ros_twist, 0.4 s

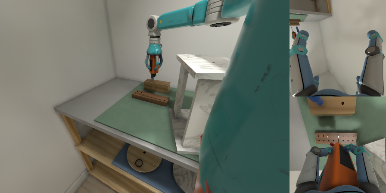R 456 -630 228, 1 0 -100, -81 59 -1, 35, tips 0 -23 122, 26 0 122, 0 26 123, -22 0 122. L 400 352 232, 74 -67 -2, 49 57 -66, 126, tips 0 86 115, 86 0 115, 0 -86 115, -86 0 115. Base. Head -55 30. Camera 128 -74 401, 50 -71 -50, -82 -58 0

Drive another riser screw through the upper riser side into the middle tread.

right_twist: {linear: {x: -0.002, y: -0.008, z: -0.055}, angular: {x: 0.00, y: 0.00, z: 0.00}}
right_gripper: {position: 0.021}
right_thumb: {thumb_x: 0.000, thumb_y: 0.000, thumb_z: 0.000}
right_index: {index_x: 0.000, index_y: 0.000, index_z: 0.000}
right_middle: {middle_x: 0.000, middle_y: 0.000, middle_z: 0.000}
right_ring: {ring_x: 0.000, ring_y: 0.000, ring_z: 0.000}
left_twist: {linear: {x: 0.000, y: 0.000, z: 0.000}, angular: {x: 0.00, y: 0.00, z: 0.00}}
left_gripper: {position: 0.126}
left_thumb: {thumb_x: 0.000, thumb_y: 0.000, thumb_z: 0.000}
left_index: {index_x: 0.000, index_y: 0.000, index_z: 0.000}
left_middle: {middle_x: 0.000, middle_y: 0.000, middle_z: 0.000}
left_ring: {ring_x: 0.000, ring_y: 0.000, ring_z: 0.000}
cmd_vel: {linear: {x: 0.000, y: 0.000}, angular: {z: 0.000}}
head: {pan: 0.00, tilt: 0.00}
